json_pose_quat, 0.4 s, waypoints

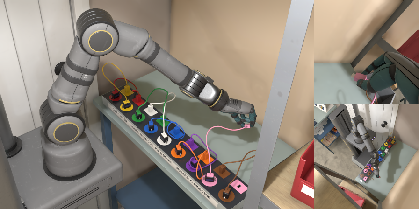R 513 -246 1009, 31 -20 -93, 51 -79 34, 4, tips 13 27 104, 14 51 106, 6 37 54. Base. Camera -251 -778 1838, 48 59 -65, 78 -62 1
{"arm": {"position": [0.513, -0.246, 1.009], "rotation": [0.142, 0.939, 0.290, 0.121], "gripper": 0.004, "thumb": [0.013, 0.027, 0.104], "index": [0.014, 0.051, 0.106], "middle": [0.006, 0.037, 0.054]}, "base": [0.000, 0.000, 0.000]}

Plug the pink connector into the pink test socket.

{"arm": {"position": [0.468, -0.291, 1.026], "rotation": [0.193, 0.868, 0.457, -0.027], "gripper": 0.000, "thumb": [0.014, 0.034, 0.102], "index": [0.015, 0.043, 0.103]}}
